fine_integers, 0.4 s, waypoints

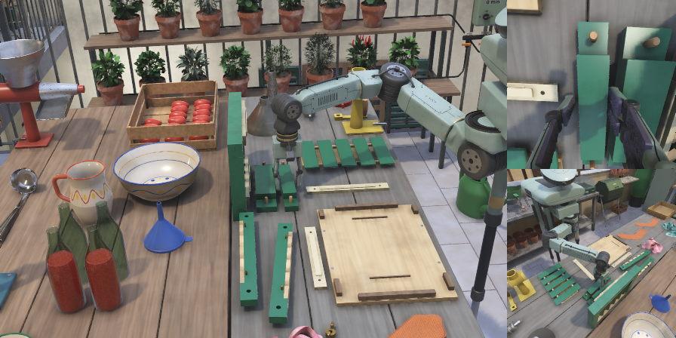R 755 -149 900, 0 0 -100, 100 3 0, 50. Base. Camera 866 1417 1848, 0 -87 -50, -100 3 -5
75498,-14873,90032,21838,22536,-7,5016,0,0,0

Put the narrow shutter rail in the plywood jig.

75522,-14876,89826,21889,22581,-55,3106,-13,4,0
